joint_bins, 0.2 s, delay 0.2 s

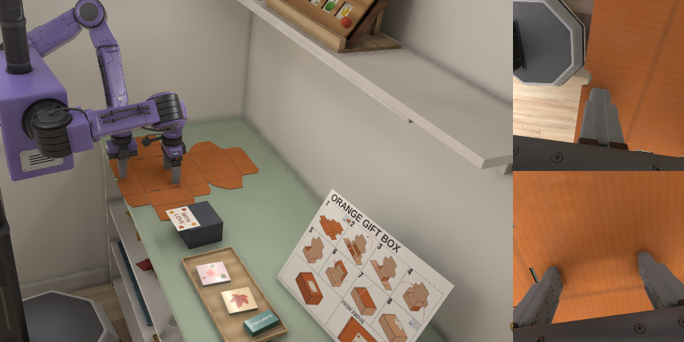R joints 96 5 54 78 -57 -67 93, 500 -2 815, 0 0 -100, 14 99 0, 88. L joints 125 -4 36 119 -61 -33 2, 337 41 834, 0 0 -100, 99 -15 0, 0. Torso joints 770. Base. Camera -214 -1499 1874, 50 69 -53, 84 -54 9

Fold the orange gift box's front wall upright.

128 128 128 128 128 128 128 239 127 128 128 127 128 128 127 0 128 128 128 128
